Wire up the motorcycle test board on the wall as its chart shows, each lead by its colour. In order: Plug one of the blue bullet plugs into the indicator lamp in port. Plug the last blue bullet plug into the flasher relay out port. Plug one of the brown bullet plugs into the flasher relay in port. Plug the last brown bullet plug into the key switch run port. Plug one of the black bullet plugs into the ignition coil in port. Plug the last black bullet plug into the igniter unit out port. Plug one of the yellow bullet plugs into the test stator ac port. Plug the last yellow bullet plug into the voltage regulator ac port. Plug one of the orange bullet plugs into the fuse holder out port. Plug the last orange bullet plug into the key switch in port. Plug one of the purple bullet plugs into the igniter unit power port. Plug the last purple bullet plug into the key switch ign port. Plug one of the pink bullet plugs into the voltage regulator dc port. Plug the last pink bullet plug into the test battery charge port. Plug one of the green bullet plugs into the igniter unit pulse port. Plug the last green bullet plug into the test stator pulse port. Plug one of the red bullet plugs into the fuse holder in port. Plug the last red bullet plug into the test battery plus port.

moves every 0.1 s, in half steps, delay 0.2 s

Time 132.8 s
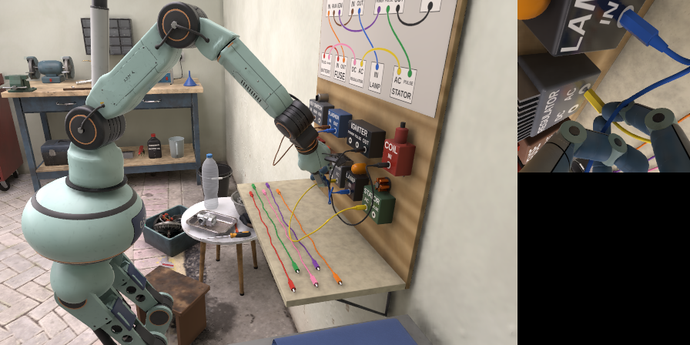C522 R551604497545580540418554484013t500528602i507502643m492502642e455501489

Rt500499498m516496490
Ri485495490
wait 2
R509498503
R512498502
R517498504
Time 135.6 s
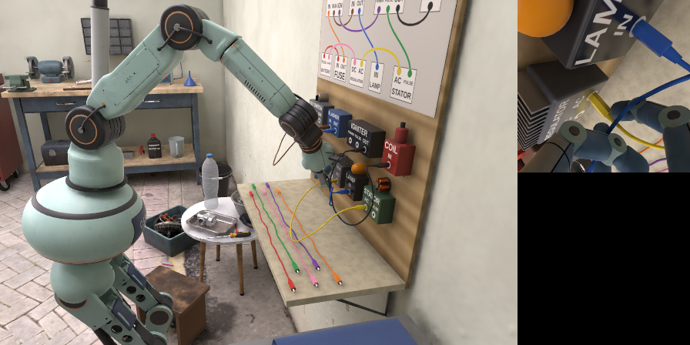C522 R553604497545580540418555484028t500528600i516511642m482508642e457503489

hold
hold
hold
R483488495500502500500
R462476488498504502500
R435478488499506506500
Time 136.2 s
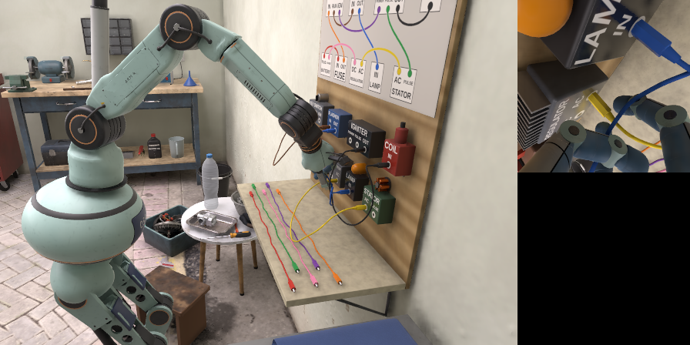C522 R553604497545580540418555484029t500529602i517510646m483509646e455501489

R416490493499508508500
R403500499498506510500
R398508506496502513500
R399516515494490511500
R408520522493476509500
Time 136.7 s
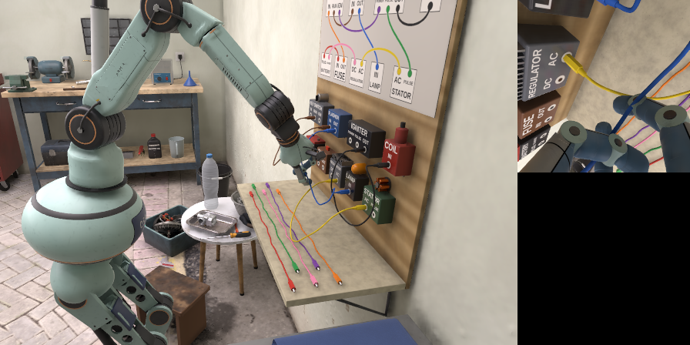C522 R532600495542583536414549488029t500529602i517510646m483509646e442489491

R423522528495468507500
R440520529497464505500
R450516530496462503500
R456510529498462500500
R458504531500462500500
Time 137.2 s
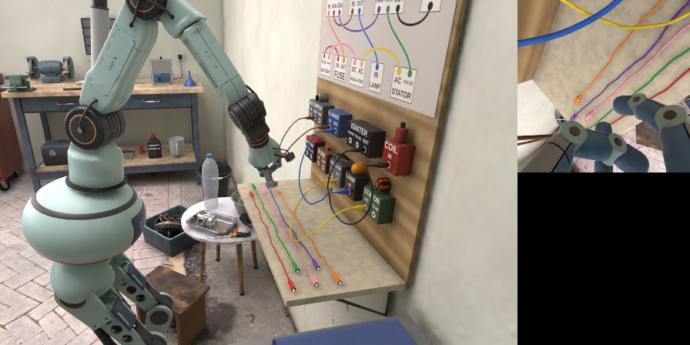C522 R511605502529587541417544465029t500529602i517510646m483509646e437486493

R462498530500464498500
R466492531499462494500
R467486533501462492500
R470484531501462492500
R474486530501464494500
